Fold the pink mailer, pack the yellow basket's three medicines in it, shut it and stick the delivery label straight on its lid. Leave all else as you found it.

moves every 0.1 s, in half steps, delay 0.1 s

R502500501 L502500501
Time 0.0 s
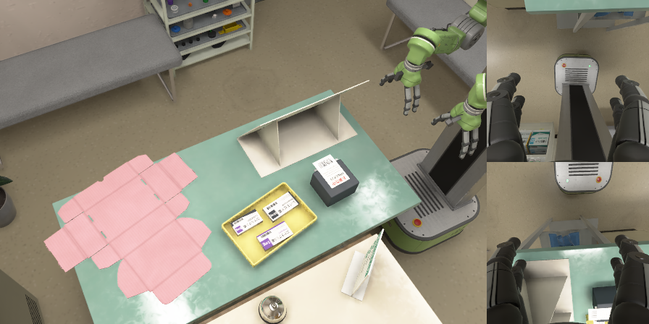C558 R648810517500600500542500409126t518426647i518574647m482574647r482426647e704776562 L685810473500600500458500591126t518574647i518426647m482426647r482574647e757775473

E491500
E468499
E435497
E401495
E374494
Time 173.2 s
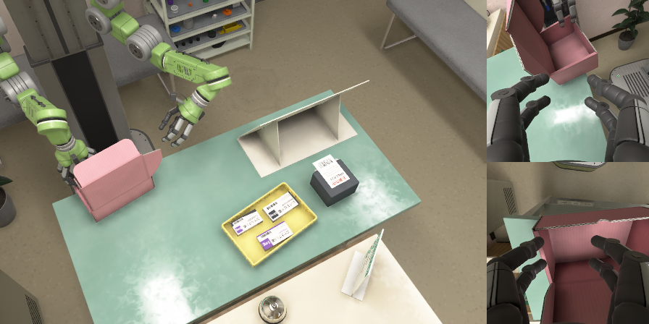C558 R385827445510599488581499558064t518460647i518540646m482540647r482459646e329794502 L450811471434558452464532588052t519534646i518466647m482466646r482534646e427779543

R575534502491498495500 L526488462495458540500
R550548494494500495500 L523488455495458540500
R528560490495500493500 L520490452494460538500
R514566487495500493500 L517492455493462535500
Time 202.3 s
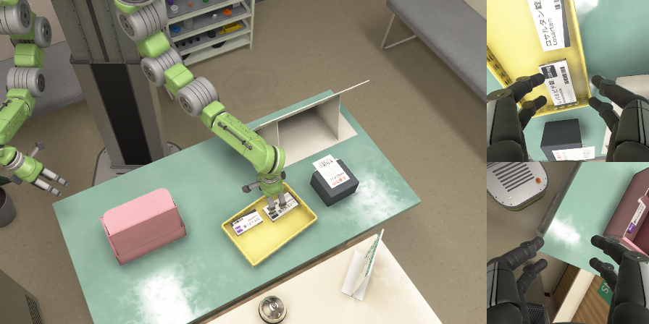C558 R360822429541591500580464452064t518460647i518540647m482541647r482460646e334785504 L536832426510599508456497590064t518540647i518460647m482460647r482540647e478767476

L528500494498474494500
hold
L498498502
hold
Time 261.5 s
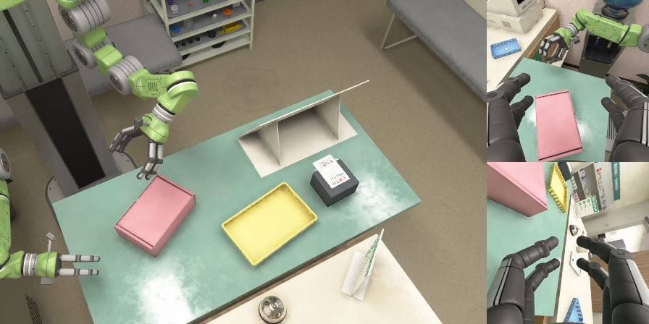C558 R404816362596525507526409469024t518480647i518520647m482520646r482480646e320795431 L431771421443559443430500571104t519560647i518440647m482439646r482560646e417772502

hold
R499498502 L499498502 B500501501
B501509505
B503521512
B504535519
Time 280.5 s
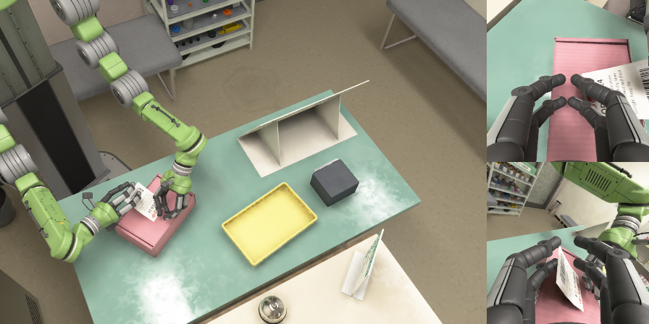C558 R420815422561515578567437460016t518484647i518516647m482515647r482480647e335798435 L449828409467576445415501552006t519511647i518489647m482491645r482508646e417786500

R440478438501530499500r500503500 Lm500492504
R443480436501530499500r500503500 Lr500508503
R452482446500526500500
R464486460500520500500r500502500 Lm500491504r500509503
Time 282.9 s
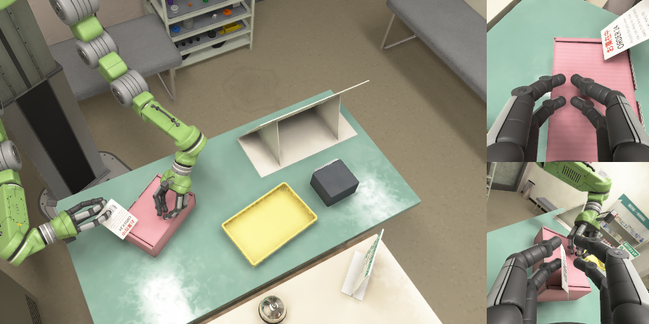C558 R405810405580514558552437443016t518484647i518516647m482515647r482484647e325799439 L449828410467576445415501552006t519511647i518489647m482490646r482512647e417786500

hold
Rt500504500i500496500m500496500r500505500 Lr500505502
Rt500505500i500495500m500495500r500506500
Rt500505500i500495500m500495500r500506500 Lm500484505
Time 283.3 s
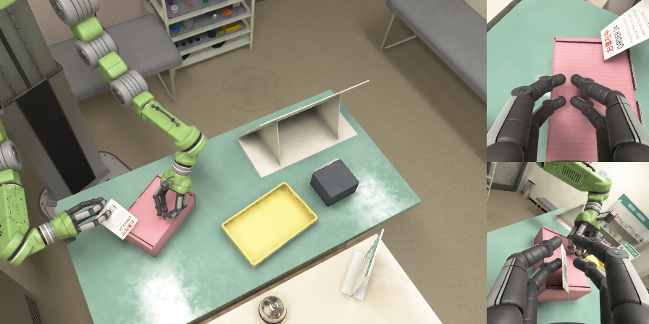C558 R405810405580514558552437443010t518487647i518513647m482513647r482487647e325799439 L449828410467576445415501552006t519511647i518489647m482490646r482512647e417786500

Rt500505500i500494500m500494500r500506500
Rt500505500i500494500m500495500r500506500
Rt500505500i500494500m500494500r500506500
Rt500501499i500497499m500497499r500503498
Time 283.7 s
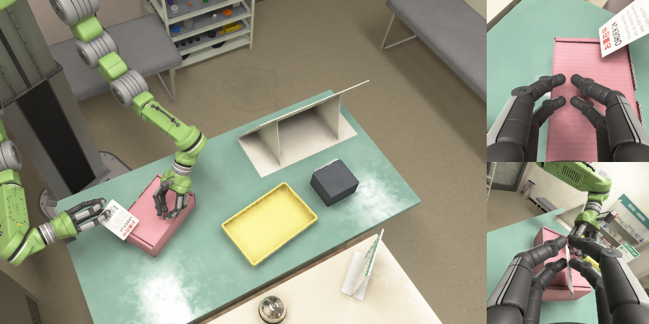C558 R405810405580514558552437443000t518493647i518507647m482508647r482493648e325799439 L449828410467576445415501552006t519511647i518489647m482490646r482512647e417786500

Rt500504497i500494496m500493496r500508495 Lr500504502
Rt500507496i500489494m500488494r500513493 L499510501m500483505
Rt500508496i500488494m500487493r500514493 L499494501m500483504
Rt500501499i500498499m500496498r500504498 L502478506r500504501
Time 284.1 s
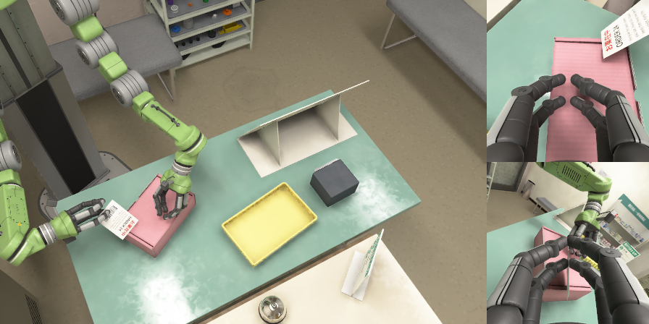C558 R405810405580514558552437443000t518494646i518506646m482507646r482494646e325799439 L449828410467577445415500552006t519511647i518489647m482485648r482514648e417786500

Ri500498499r500504498 L517472517r500500499
R500494503496498501500 L529474530m500507498r500497498
R504480507486494505500 L536480537m500513497r500496499
R512468511477488510500 L537484539m500513497r500497499
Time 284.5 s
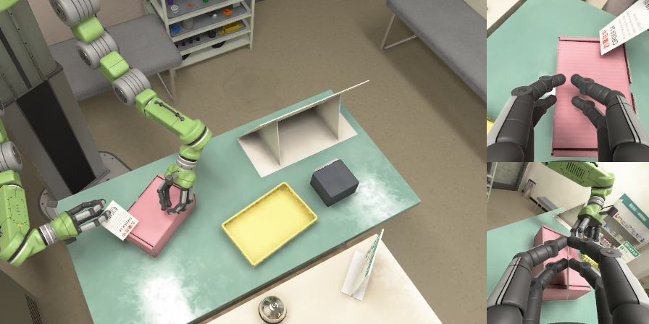C558 R405809404579518559554435446000t518493646i518506646m482507646r482494646e325799439 L455823414466576445415500552006t519511647i518489647m482481649r482513647e420784501

R523466514474486510500 L536486535m500508498
R536472516475488509500 L530490527
R553484523484494503500 L516494515
R562494528 L504496507
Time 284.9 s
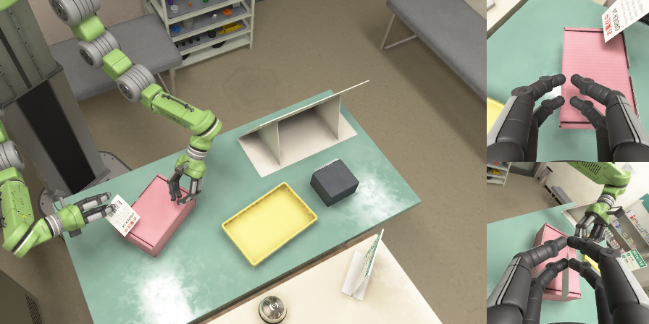C558 R413804408573532561562431462000t518493646i518506646m482507646r482494646e330795437 L461821420466576445415500552006t519511647i518489647m482488647r482511647e423782503

R568500531499500499500
R568502531497500497500
R569502529
R566502529
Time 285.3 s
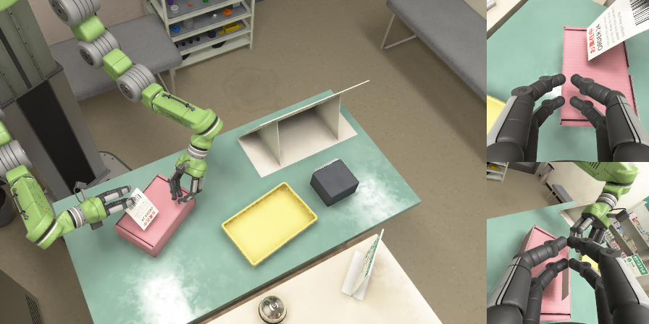C558 R427804414573532561561430463000t518493646i518506646m482507646r482494646e335796437 L461821420466576445415500552006t519511647i518489647m482488647r482511647e422783503

R559502527500502497500
R546502521
R523502511
hold
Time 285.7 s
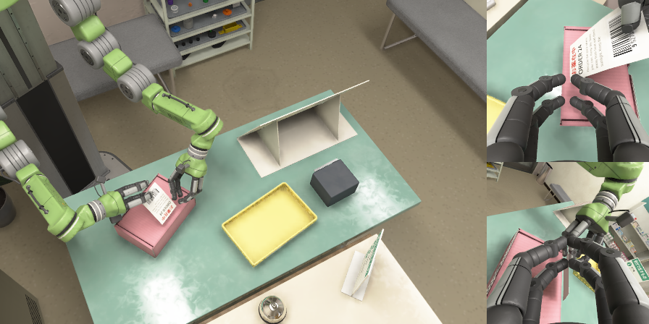C558 R437805418573531561560430463000t518493646i518506646m482507646r482494646e339795437 L461821420466576445415500552006t519511647i518489647m482489647r482511647e422783503

hold
hold
hold
hold
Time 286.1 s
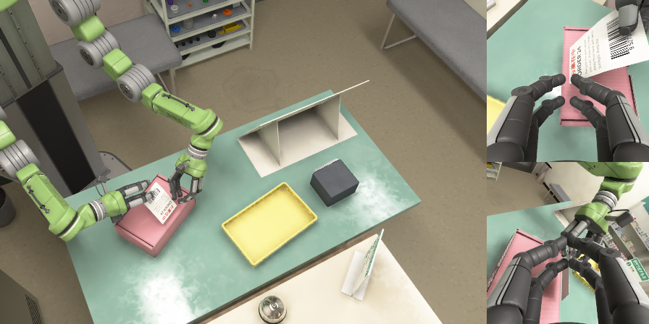C558 R437805418574531560560429463000t518493646i518506646m482507646r482494646e339796437 L461821420466576445415500552006t519511647i518489647m482489647r482511647e422783503

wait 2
R496512498
R493524495
R495526497
R494522500
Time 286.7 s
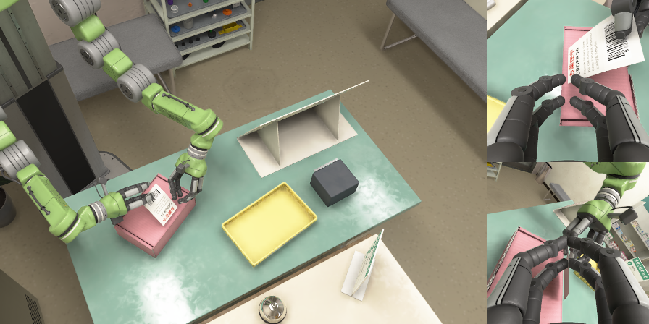C558 R437808417574531560560429463000t518493646i518506646m482507646r482494646e339796437 L461821420466576445415500552006t519511647i518489647m482489647r482511647e422783503

R491522505
R485524510500500503500
R482524513501500504500
R481522512 L496498498
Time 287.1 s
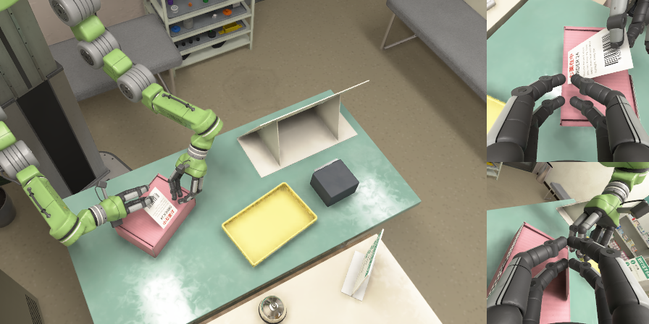C558 R435813418573532560561430462000t518493646i518506646m482507646r482494646e337798439 L461821420466576445415500552006t519511647i518489647m482489647r482511647e422783503

R482524510503500503500 L485502486
R485526510 L472504474
R488526508501500501500 L465506467
R490526506501500501500 L462506467
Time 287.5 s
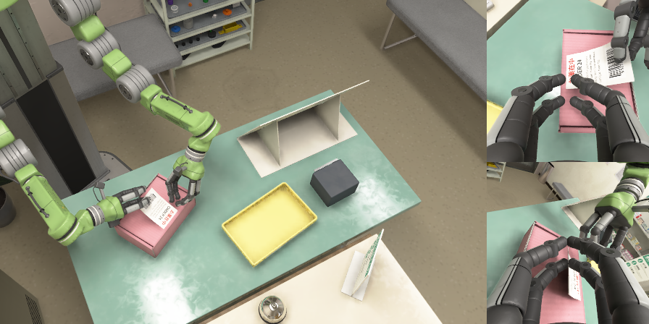C558 R432819420573532561562432461000t518493646i518506646m482507646r482494646e335800441 L457822416466576445415500552006t519511647i518489647m482489647r482511647e421783501

R491524505 L463508471
R491524505500500503500 L467512478
R494514505 L472516487
L476518494
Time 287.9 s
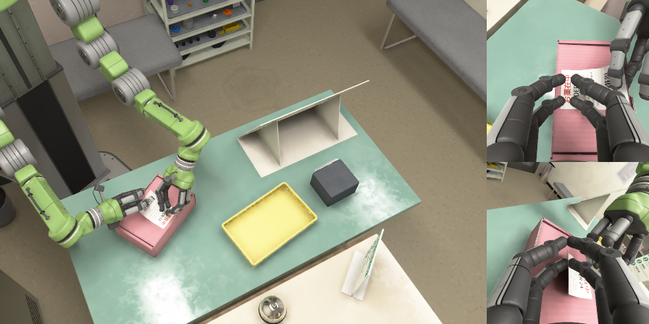C558 R430824421572533561563433461000t518493646i518506646m482507646r482494646e334801441 L450824410466577445415500552006t519511647i518489647m482489647r482511647e417785500

L484520501
L493518501
L499518501
L500518503
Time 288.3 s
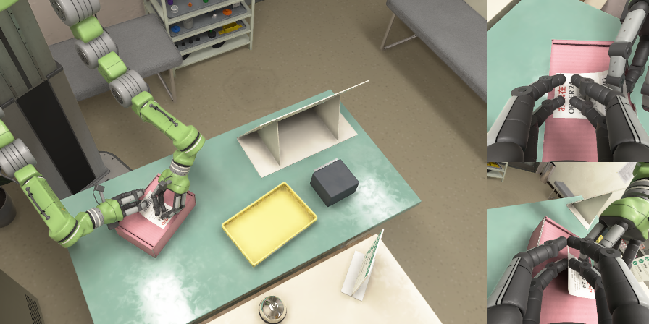C558 R430824421572533561563433461000t518493646i518506646m482507646r482494646e334801442 L448828409466576445415500552006t519511647i518489647m482489647r482511647e416786500

Rm500497499
hold
Rm500496499 L498516504
hold
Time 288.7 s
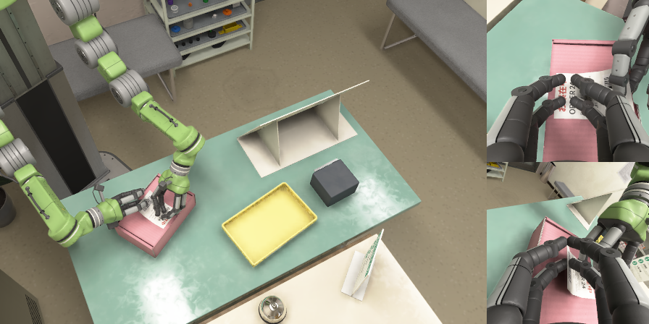C558 R430824421572533561563433461000t518493646i518506646m482507646r482494646e334801441 L448828409467576444415501552006t519511647i518489647m482490646r482511646e416786500

hold
Rm500496498
hold
R503500500 Lm500498502r500499501
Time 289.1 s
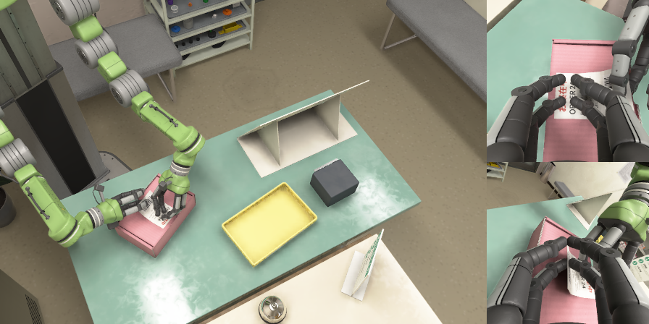C558 R430824421572533561563433461000t518493646i518506646m482507646r482494646e334801441 L448828409467576444415501552006t519511647i518489647m482490646r482511646e416786500

hold
hold
Lr500499500
Lm500497501
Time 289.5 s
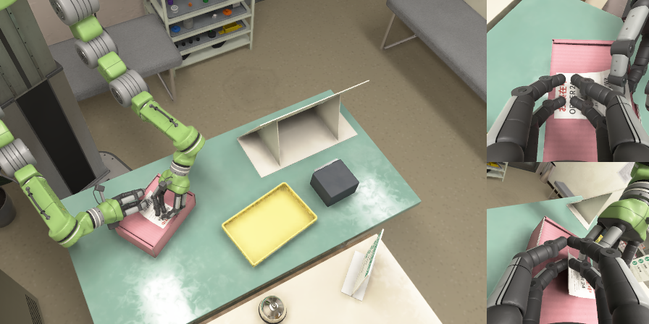C558 R430824421572533561563433461000t518493646i518506646m482507646r482494646e334801441 L448828409467576444415501552006t519511647i518489647m482490646r482511647e416786500

Rt500501500i500499499m500497499r500503499
Rt500496501i500504500m500503500r500497500
Rt500491501i500509501m500509501r500490501 Lm500497502r500498500
Rt500490501i500511501m500510501r500488501
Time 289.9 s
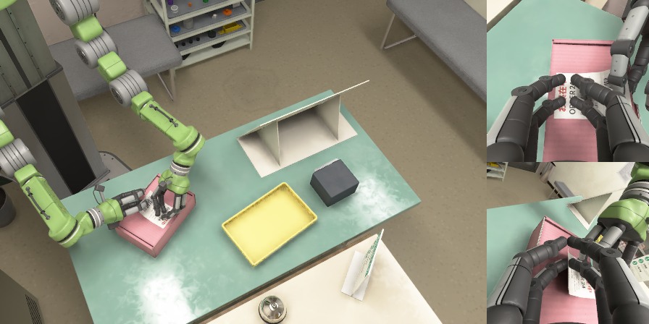C558 R430824421572533561563433461001t518491646i518508646m482508646r482493646e334801441 L448828409467576444415501552006t519511647i518489647m482490646r482511647e416786500

Rr500489501 Lm500497502
Rm500504500r500491500
Rr500492500
Lm500496502
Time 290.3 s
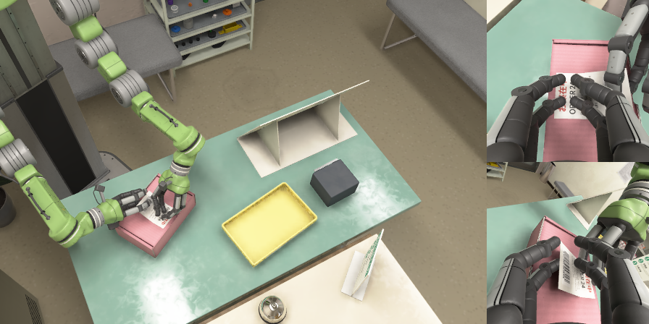C558 R430824421572533561563433461019t518482647i518518647m482517647r482483646e335801441 L448828409467576445415501552006t519511647i518489647m482490646r482511647e416786500

hold
Rr500496501
hold
Lm500495503
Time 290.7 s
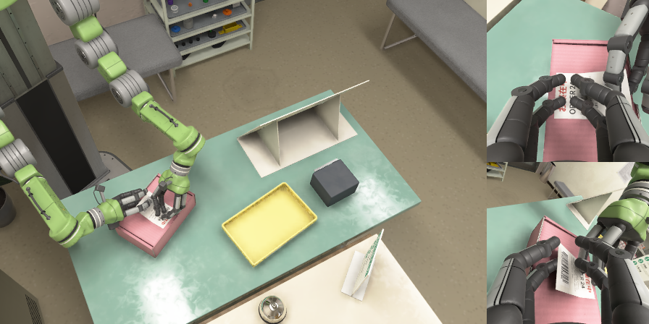C558 R430824421572533561563433461020t518482647i518518647m482517647r482481646e335801441 L448828409467576445415501552006t519511647i518489647m482490646r482511647e416786500

hold
R497498503r500498502
R493498507
R488498508r500499501
R488498508 Lm500493503
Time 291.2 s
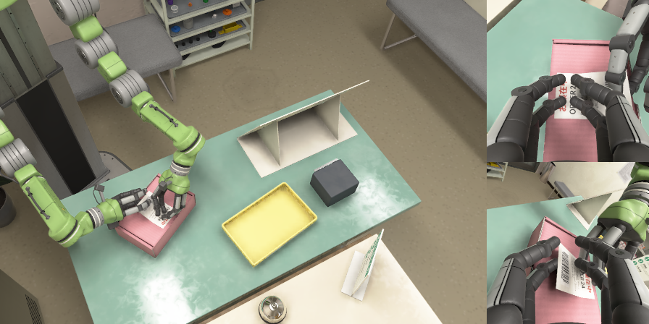C558 R429824421572533561563433461020t518482647i518518647m482517647r482482647e334801442 L448828409467576445415501552006t519511647i518489647m482491646r482511647e416786500

R487496509r500497500
R482494510r500500499
R482494510r500502499 Lm500492503
R482494510
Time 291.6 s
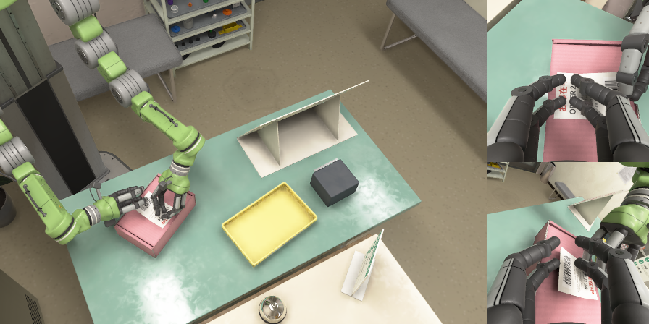C558 R426823423572533561563433461020t518482647i518518647m482517647r482481647e331802445 L448828409467576444415501552006t519511647i518489647m482490646r482510647e416786500

R488494508
R494498505 Lm500492503
hold
Lm500491503
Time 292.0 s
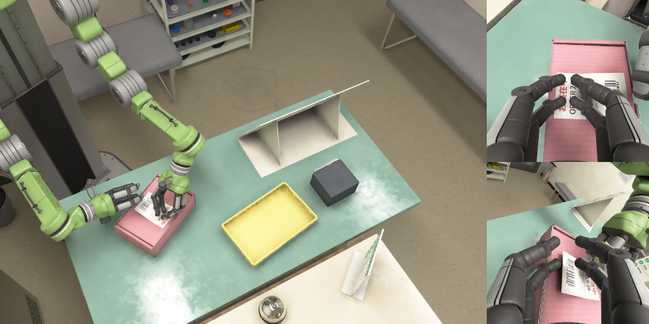C558 R424822425572533561563433461020t518482647i518518647m482517647r482482647e330802446 L448828409467576444415501552006t519511647i518489647m482490646r482510647e416786500

hold
R490492495
R472478487 Lm500491503
R460468474 L498508504
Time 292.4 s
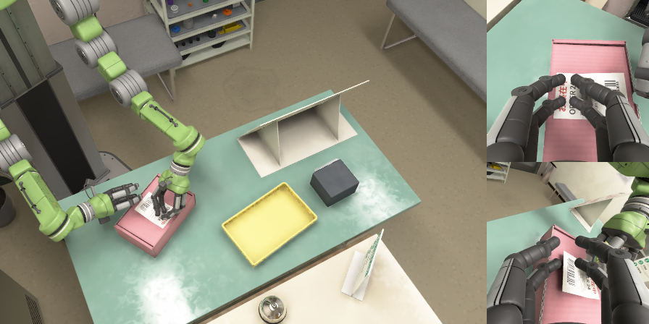C558 R421820423572533561563433461020t518482647i518518647m482517647r482482647e329802446 L448828409467576444415501552006t519511647i518489647m482490646r482510647e416786500

R454466458 L498496504
R452468443 L494484505m500491503r500501500
R452472431 L485476508
R451474424 L471478513m500503499
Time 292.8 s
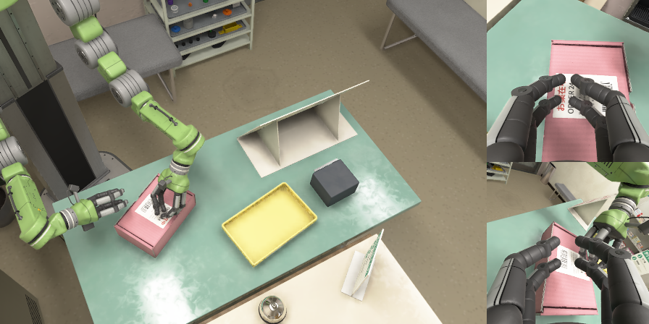C558 R412814412572533561563433461020t518482647i518518647m482517647r482482647e328799441 L447826410466577445415500552006t519511647i518489647m482481649r482510647e415786501

R451474424 L458488519m500507498
R456476432 L461500519m500507498
R466482447 L472508514
R479490465 L485516508m500502499
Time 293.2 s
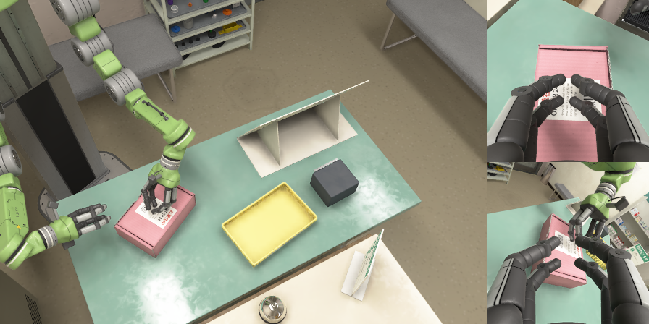C558 R403809397572533561563433461020t518482647i518518647m482517647r482482647e328794431 L440825413467577445415500552006t519511647i518489647m482488647r482510647e410789505

R492496485 L496520504
L500522503
R501498504500500500500 L500520503
L498516504
